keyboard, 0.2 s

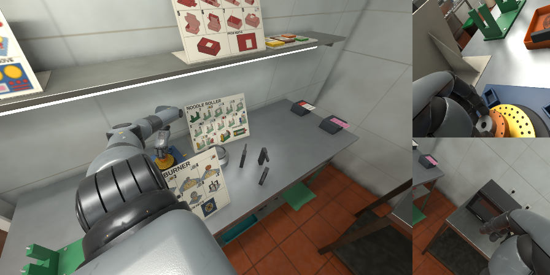R 567 181 -84, 0 100 0, 81 0 58, 96, tips 17 -13 122, 29 106 123, 6 107 125, -18 107 121. L -239 650 570, 0 100 -1, 6 1 100, 20, tips 17 -29 123, 25 -67 125, 6 -65 124, -14 -43 56. Base. Head 54 43. Camera 767, 0 68 73, 100 0 0

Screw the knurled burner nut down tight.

L> w1 q2 z2 thumb 0 2 0 index 0 -1 0 middle 0 -2 0
